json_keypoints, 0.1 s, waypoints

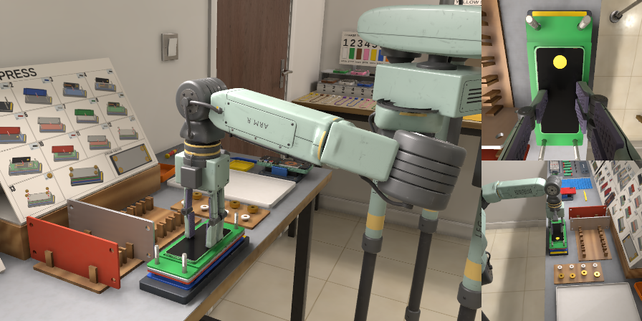R 656 -97 921, 0 0 -100, -49 87 0, 40. Base. Camera 1034 572 1306, -54 -78 -31, -83 56 3
{"arm": {"points": [656.5, -96.7, 1040.6, 671.2, -122.9, 920.6, 641.6, -70.5, 920.7]}, "base": [0.0, 0.0, 0.000]}

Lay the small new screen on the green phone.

{"arm": {"points": [656.5, -96.7, 1055.6, 671.2, -122.9, 935.6, 641.6, -70.5, 935.7]}, "base": [-0.1, 0.1, 0.001]}
